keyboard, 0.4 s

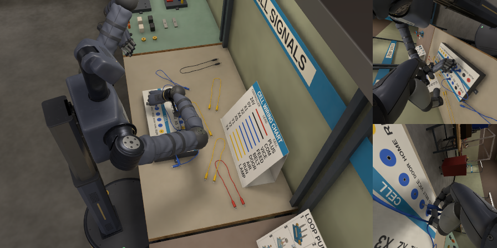R -156 1314 1164, -13 80 59, -98 0 -21, 1, tips 17 35 106, 19 56 108, 7 45 62, -10 43 55, -22 42 50. L -261 1095 1310, 57 82 -2, -2 3 100, 14, tips 18 -27 106, 17 -67 108, 7 -44 74, -10 -41 66, -21 -39 59. Base. Camera 1385, 1 79 61, 100 -1 0

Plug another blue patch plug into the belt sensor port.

R> d4 r1 s2 i8 j2 x1 thumb 1 3 -1 index 1 -2 -1
